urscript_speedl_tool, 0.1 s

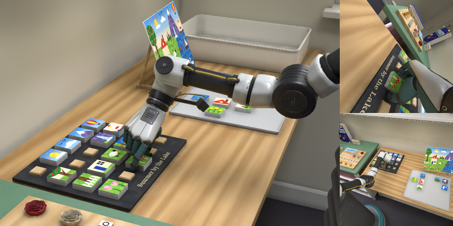R -55 659 1149, -25 96 10, -37 0 -93, 36, tips 15 11 124, 15 81 125, 6 45 64, -10 42 57, -22 41 52. Base. Camera 686, 1 42 91, 100 -3 0

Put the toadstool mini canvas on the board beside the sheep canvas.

speedl(in_tool([-0.012, 0.000, -0.044, 0.00, 0.00, 0.00]), a=5)
rq_move(156)
set_thumb([0.000, 0.000, 0.000])
set_index([0.000, 0.000, 0.000])
set_middle([0.000, 0.000, 0.011])
set_ring([0.001, -0.006, 0.011])
set_little([0.000, 0.000, 0.000])
set_base([0.000, 0.000, 0.00])
